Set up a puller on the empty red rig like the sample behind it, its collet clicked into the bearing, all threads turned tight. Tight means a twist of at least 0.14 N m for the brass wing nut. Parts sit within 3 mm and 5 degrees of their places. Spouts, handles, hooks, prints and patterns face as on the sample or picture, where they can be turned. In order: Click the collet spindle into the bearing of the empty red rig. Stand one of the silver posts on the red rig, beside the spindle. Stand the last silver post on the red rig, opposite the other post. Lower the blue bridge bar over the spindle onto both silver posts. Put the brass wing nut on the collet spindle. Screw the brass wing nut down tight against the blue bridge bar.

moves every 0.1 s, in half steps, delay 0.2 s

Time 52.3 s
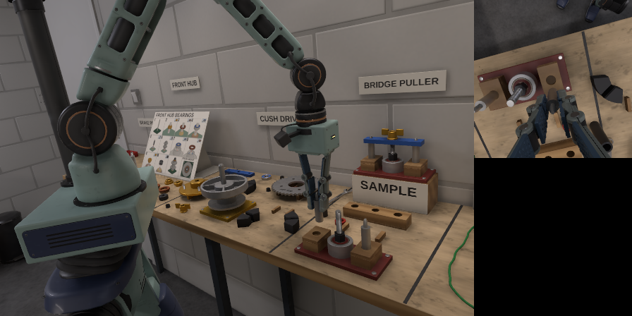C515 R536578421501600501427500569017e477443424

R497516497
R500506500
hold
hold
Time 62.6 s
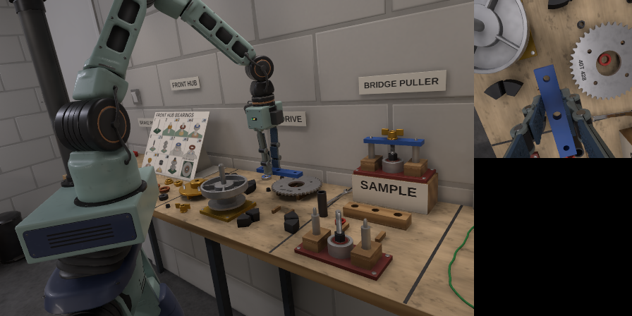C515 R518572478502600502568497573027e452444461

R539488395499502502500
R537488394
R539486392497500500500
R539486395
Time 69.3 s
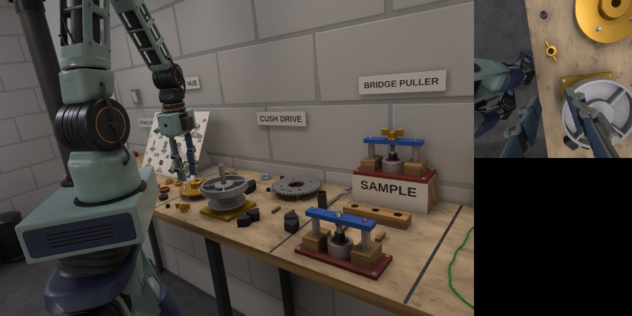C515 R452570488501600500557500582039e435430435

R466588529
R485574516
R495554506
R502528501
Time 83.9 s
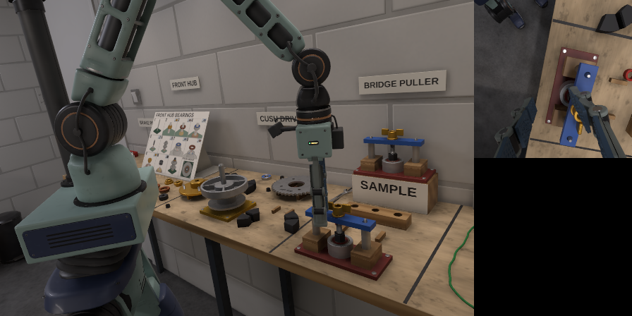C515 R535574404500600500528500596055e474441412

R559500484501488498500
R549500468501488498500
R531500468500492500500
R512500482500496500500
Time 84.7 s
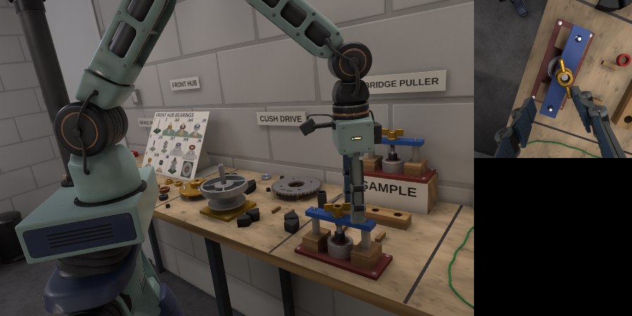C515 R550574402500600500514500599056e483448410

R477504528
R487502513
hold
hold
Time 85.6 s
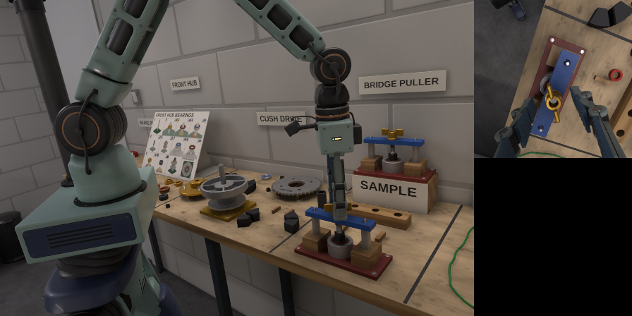C515 R544575409500600500514500599056e480445413

R500500500500500500460
R500500500500500500464
hold
hold
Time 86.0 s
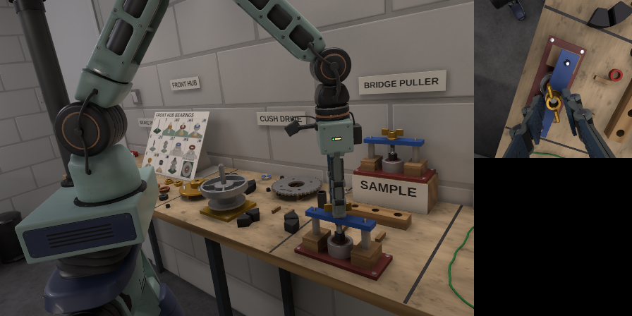C515 R544575409500600500514500599022e480445413

hold
R500500500500506500500
R500500500500534500500
R500500500500564500500
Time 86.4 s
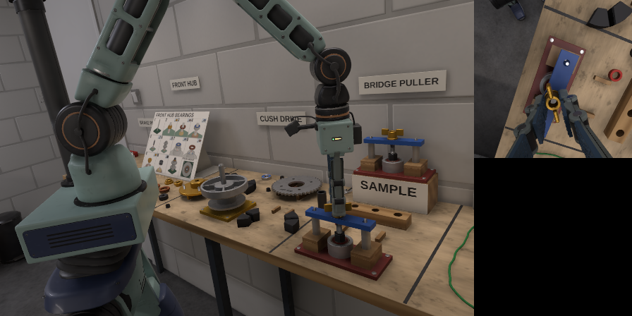C515 R544575409500600500514500599021e480445413

R500502500500578500500
R500502500499582502500
R500502500499582502500
R500502500500582500500
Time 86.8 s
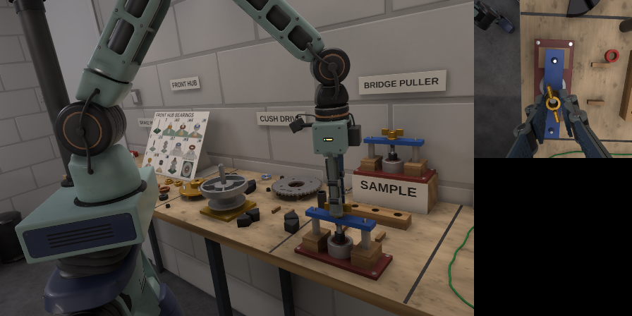C515 R544575409500600500551500586021e480445416

R500502500500582500500
R500502500500578500500
R500502500500550500500
R500500500500518500500
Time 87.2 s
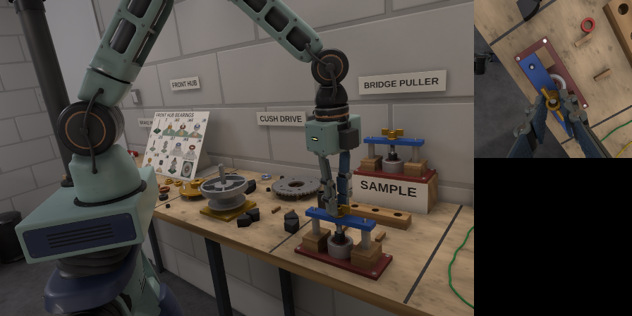C515 R544575409500600500591500542021e480446421

hold
hold
R500500500500504500537
hold
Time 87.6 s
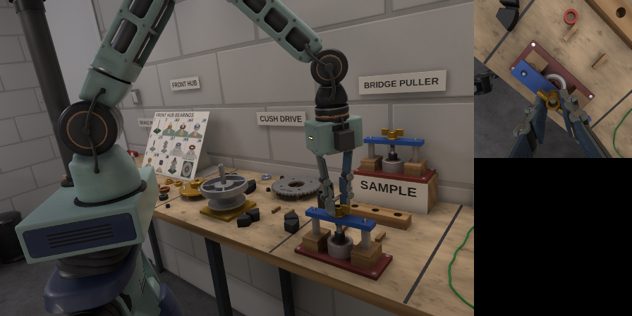C515 R544575409500600500597500523021e480446423

hold
hold
hold
hold
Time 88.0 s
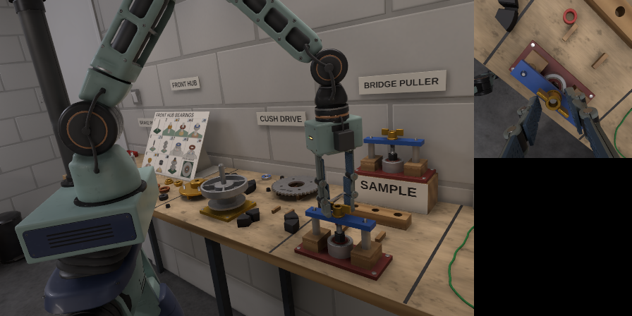C515 R544575409500600500598500522047e480446423

R500494500
R500484500
R500466500
R500444500
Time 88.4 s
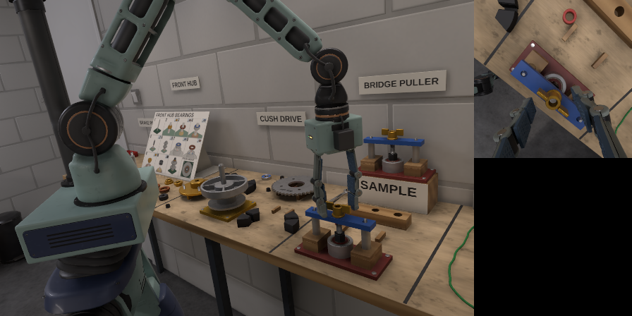C515 R544574409500600500598500521058e480446423

R500432500
R500428500
R500440500
R500456500
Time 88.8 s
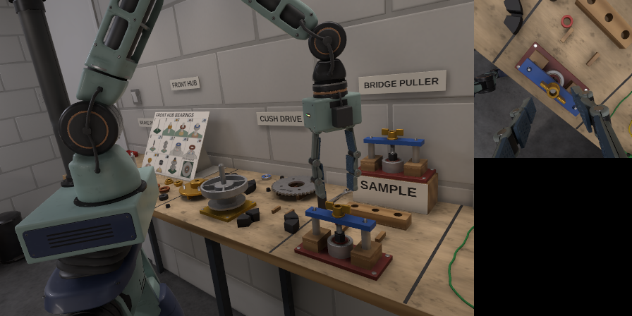C515 R544562409501600500598499521058e474442423

R498478499
hold
hold
hold
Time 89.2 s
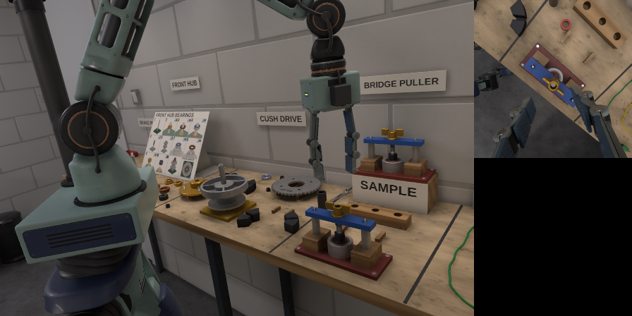C515 R544554409501600500598499521058e469439423

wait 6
R502500501
hold
hold
hold
hold
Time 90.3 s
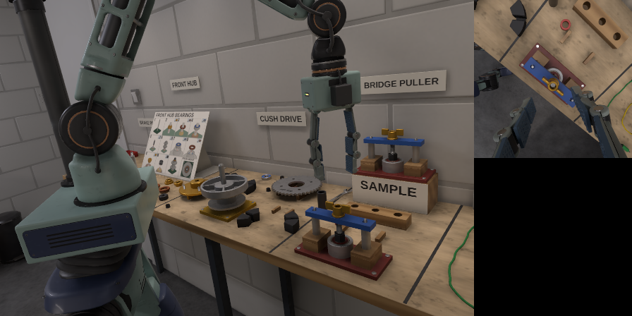C515 R544554409500600500598500521058e470439423

hold
hold
hold
hold
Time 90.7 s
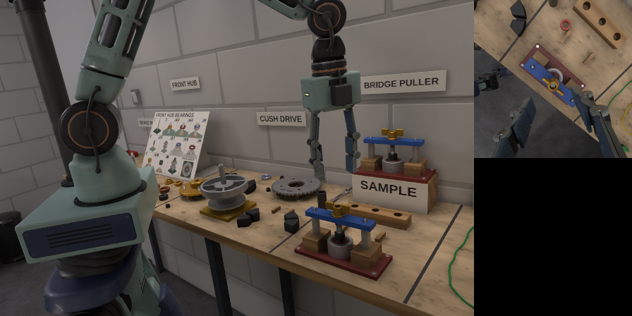C515 R544554409500600500598500521058e470439423

hold
hold
hold
hold
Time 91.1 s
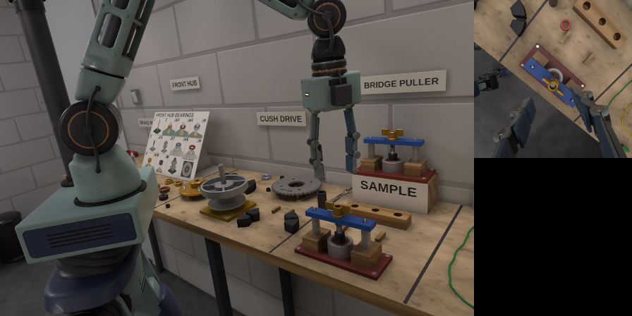C515 R544554409500600500598500521058e470439423

done
